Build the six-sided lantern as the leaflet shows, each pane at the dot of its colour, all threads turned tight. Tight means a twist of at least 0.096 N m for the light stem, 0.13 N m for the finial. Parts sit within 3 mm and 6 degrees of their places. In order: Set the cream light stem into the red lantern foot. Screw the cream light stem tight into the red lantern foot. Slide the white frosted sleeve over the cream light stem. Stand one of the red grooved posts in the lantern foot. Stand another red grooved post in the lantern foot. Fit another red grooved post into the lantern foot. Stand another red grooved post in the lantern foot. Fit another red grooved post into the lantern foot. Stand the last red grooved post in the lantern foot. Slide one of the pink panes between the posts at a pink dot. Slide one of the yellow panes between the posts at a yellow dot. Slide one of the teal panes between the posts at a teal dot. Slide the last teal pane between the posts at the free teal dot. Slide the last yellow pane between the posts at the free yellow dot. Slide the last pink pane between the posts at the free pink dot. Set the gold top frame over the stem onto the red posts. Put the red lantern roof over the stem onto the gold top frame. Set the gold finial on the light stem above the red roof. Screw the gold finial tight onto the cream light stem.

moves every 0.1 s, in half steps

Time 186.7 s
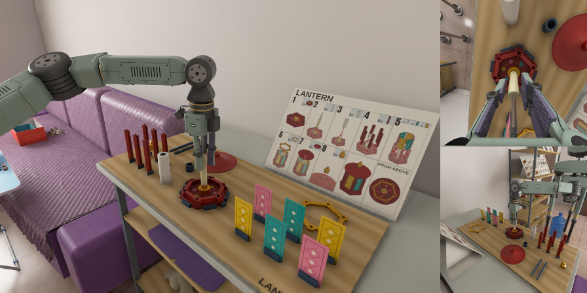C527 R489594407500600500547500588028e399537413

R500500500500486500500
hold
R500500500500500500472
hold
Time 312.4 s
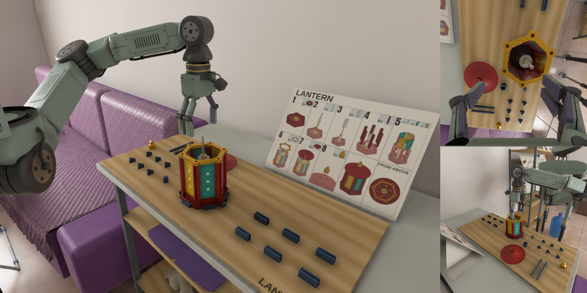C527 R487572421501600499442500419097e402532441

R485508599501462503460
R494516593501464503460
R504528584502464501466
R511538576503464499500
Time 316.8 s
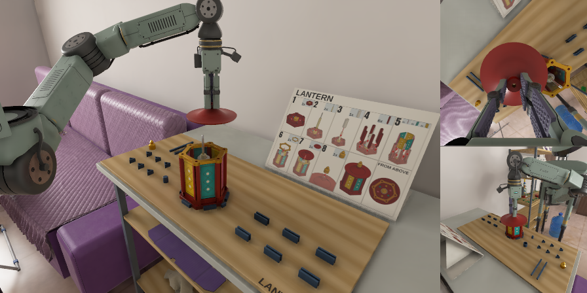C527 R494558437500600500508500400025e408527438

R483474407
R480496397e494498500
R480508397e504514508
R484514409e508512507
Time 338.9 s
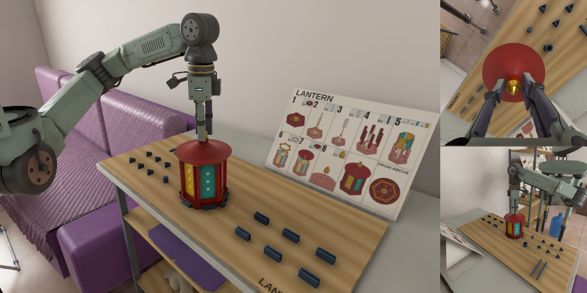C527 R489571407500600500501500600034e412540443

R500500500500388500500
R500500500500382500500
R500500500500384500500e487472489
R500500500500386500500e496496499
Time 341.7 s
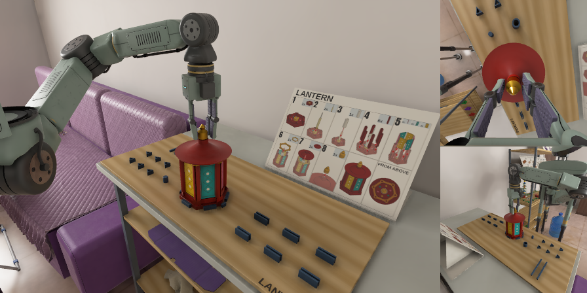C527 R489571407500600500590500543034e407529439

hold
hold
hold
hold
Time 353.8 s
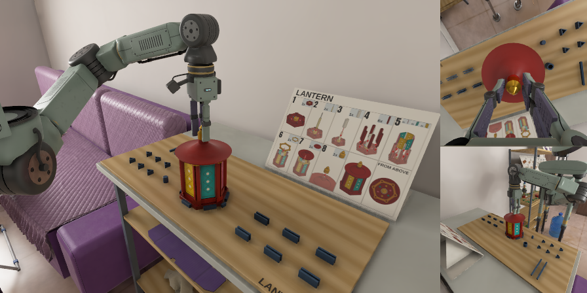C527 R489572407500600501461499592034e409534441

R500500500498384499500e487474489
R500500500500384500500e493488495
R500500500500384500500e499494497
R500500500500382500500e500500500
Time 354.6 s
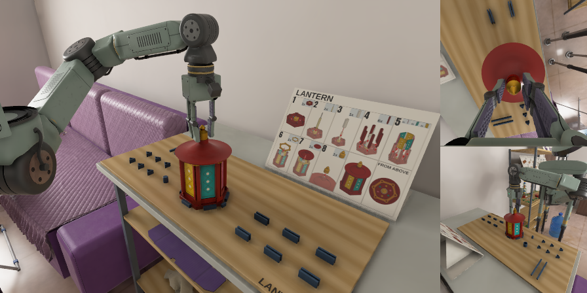C527 R489572407500600500412500453034e407530440

R500500500500386500500e500500500
R500500500500384500500e499496497
R500500500500382500500e500500500
R500500500500384500500e502504501
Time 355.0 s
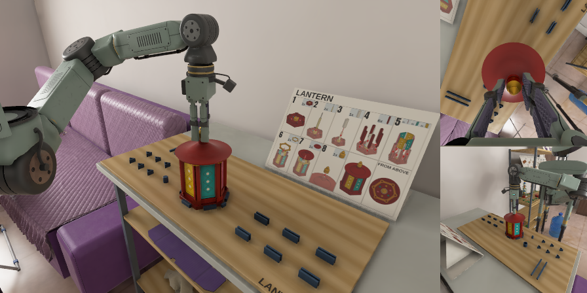C527 R489572407500600500484500401034e407530440

R500500500500384500500e502502501
R500500500500386500500e499496497
R500500500500382500500e500498500
R500500500500384500500e504504501
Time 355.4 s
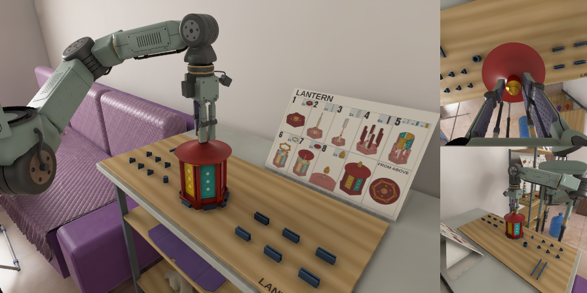C527 R489572407500600500553500415034e407530440

R500500500500384500500e502500501
R500500500500382500500e502502501
R500500500500382500500e499494497
R500500500500384500500e501498498
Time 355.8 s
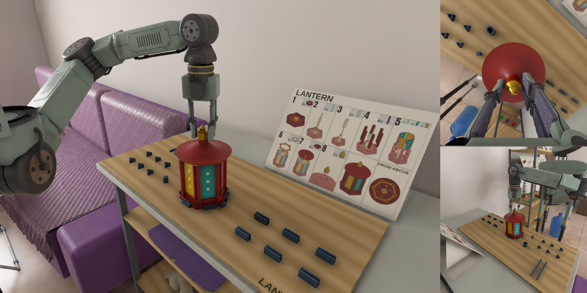C527 R489572407500600500600500491034e407530440

R500500500499384502500e499496497
R500500500500406500500e503508503
R500500500500450500500
hold
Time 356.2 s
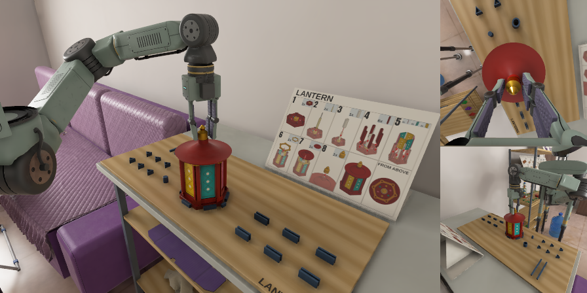C527 R489572407500600500590500543034e407531440

hold
R500500500500500500481
hold
hold
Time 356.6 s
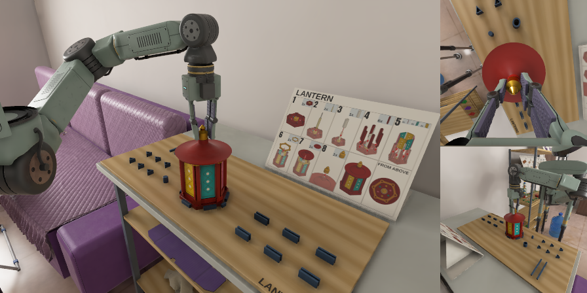C527 R489572406500600500590500543026e407531440

hold
hold
hold
hold
hold
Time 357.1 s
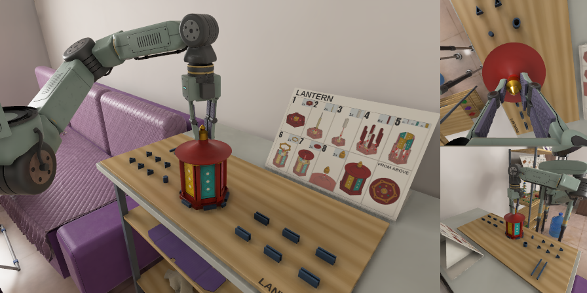C527 R489572406500600500590500543025e407531440

R500500500500546500500
R500500500500592500500
R502500501500616500500e527552518
R502500501500616500500e516530510
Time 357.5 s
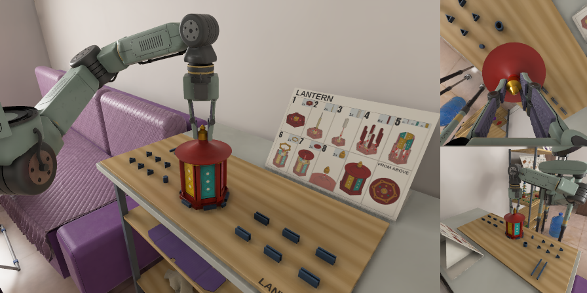C527 R489572407500600500600500493025e411537442

R500500500500616500500e507514505
R500500500500614500500e499502502
R500500500500616500500e498498499
R502500501500616500500e500500500
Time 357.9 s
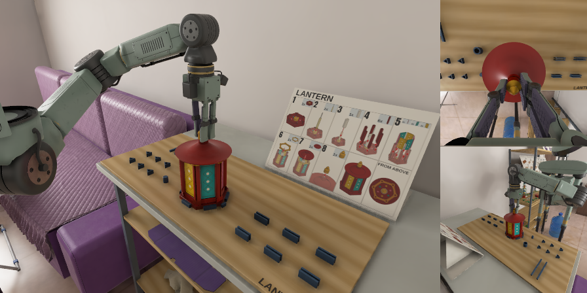C527 R489572407500600500562500422025e411538443

R500500500500616500500e498496499
R502500501500616500500e503508503
R500500500500616500500e500502500
R502500501500616500500e502504501
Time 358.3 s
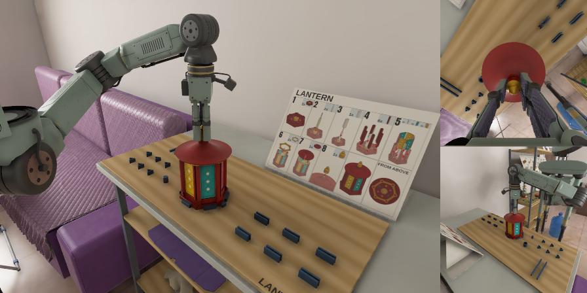C527 R489572407500600500486500401025e412539443

R500500500500618500500e500498500
R500500500500618500500e500498500
R500500500500616500500e500502500
R500500500500614500500e496496499
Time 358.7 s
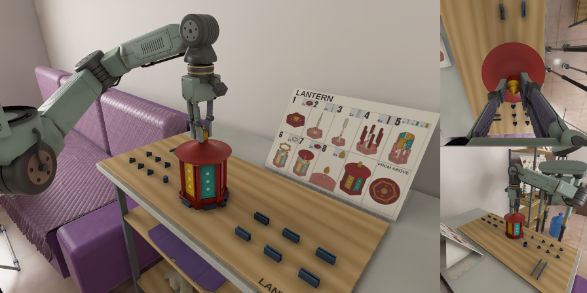C527 R489572407500600500424500436025e412539443

R500500500500618500500e500500500
R500500500500618500500e500498500
R500500500500618500500e500500500
R500500500500616500500e502502501
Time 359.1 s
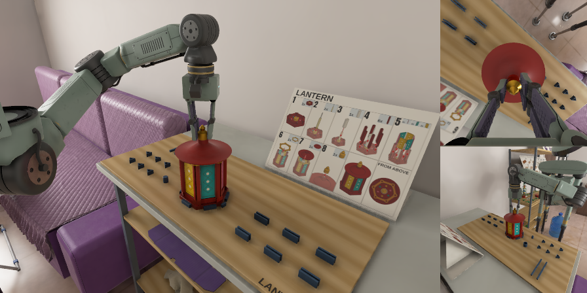C527 R489572407500600500403500523025e411539443

R500500500500616500500e498496499
R500500500500618500500e498498499
R500500500500618500500e498498499
R500500500500620500500e504508501
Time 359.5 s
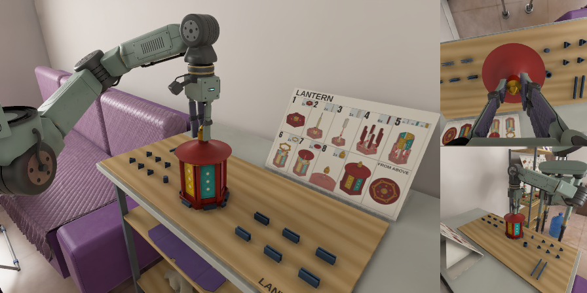C527 R489572406500600500450500586025e412539443

R500500500501618498500e501506503
R502500501501612498500
R502500501500574500500e507516505
hold
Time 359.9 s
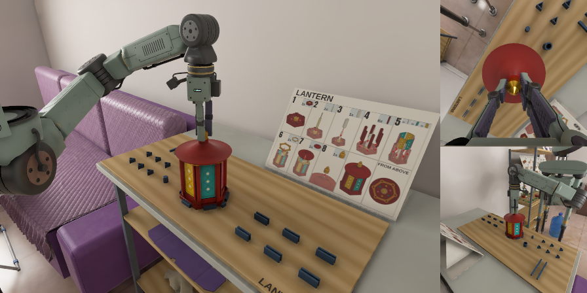C527 R489572407499600500518500598025e413541444

hold
hold
R502500501498502499513
R502498501
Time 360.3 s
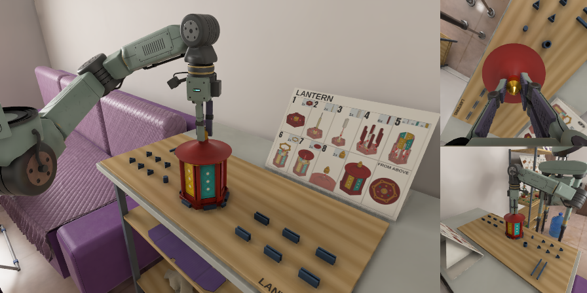C527 R489572407499600500520500598027e413541443

hold
R500496500
hold
hold
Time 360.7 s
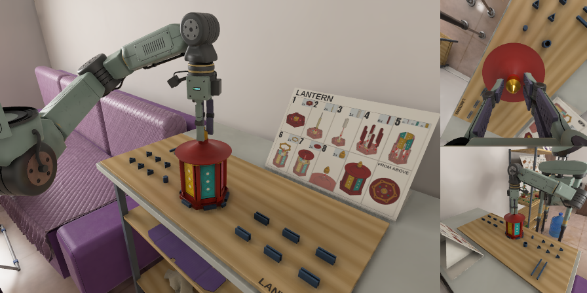C527 R489571407500600500521501598038e413541443

hold
R500486500
R499470497500500500540
R496450494500500500540
R491438490500500500540
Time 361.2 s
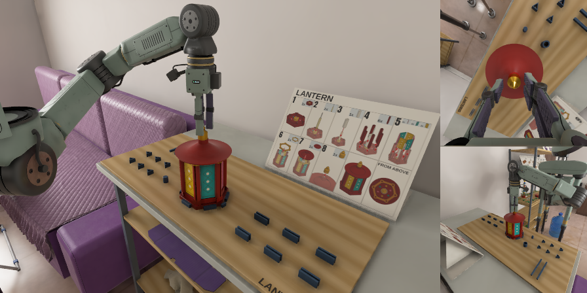C527 R489565406500600499521501598043e413539442

R481438482500500500537
R475446476
R478462479
R486478486
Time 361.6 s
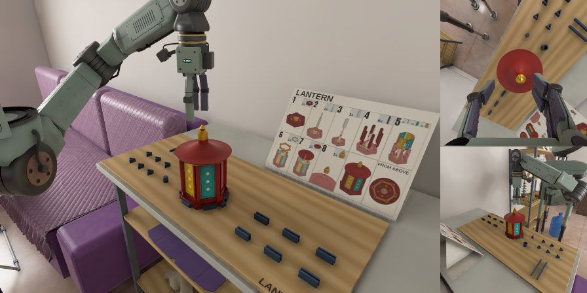C527 R485555402500600500521500598072e413533440

R494490494
hold
R500500500
hold
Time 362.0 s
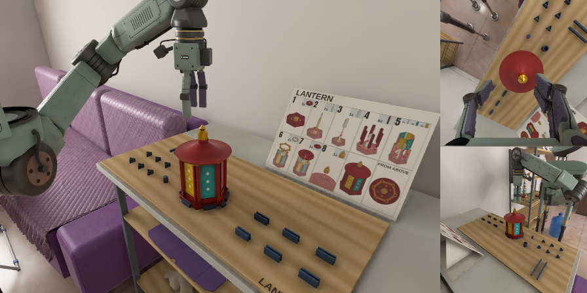C527 R484553401500600500521500598080e413532440

hold
hold
hold
hold
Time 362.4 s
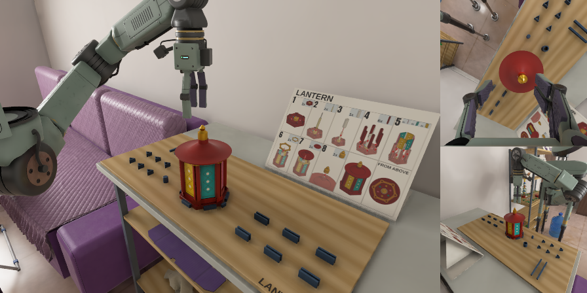C527 R484553401500600499521501598080e413532440

hold
hold
hold
hold
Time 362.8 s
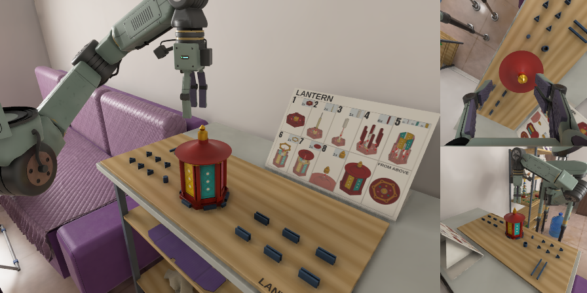C527 R484553401500600499521501598080e413532440

done
